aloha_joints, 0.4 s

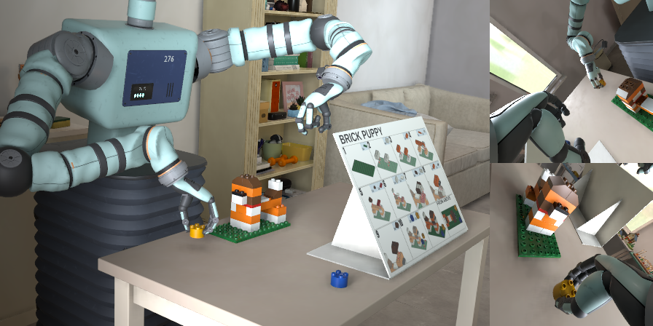R joints 33 49 -54 136 47 -87 70, 357 -101 42, 0 -1 -100, 83 56 0, 24, tips 13 20 104, 18 57 105, 4 56 105. L joints 101 62 -86 95 149 -66 -36, 498 101 242, 0 1 -100, 9 100 1, 28, tips 13 -12 91, 13 -67 92, 5 -37 62. Torso joints 213. Base. Camera 1218 -1029 467, -61 76 -22, 77 63 5
[1.761, 1.089, -1.509, 1.667, 2.601, -1.145, -0.621, 0.34, 0.013, -0.012, 0.091, 0.013, -0.067, 0.092, 0.005, -0.037, 0.062, 0.569, 0.860, -0.936, 2.371, 0.823, -1.525, 1.225, 0.30, 0.013, 0.020, 0.104, 0.018, 0.057, 0.105, 0.004, 0.056, 0.105, 0.213, 0.000, 0.000, 0.000]

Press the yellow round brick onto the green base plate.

[1.762, 1.090, -1.509, 1.670, 2.600, -1.143, -0.619, 0.34, 0.013, -0.012, 0.091, 0.013, -0.067, 0.092, 0.005, -0.037, 0.062, 0.695, 0.538, -0.985, 2.195, 0.827, -1.792, 1.410, 0.12, 0.016, 0.048, 0.094, 0.017, 0.038, 0.099, 0.004, 0.046, 0.101, 0.213, 0.000, 0.000, 0.000]
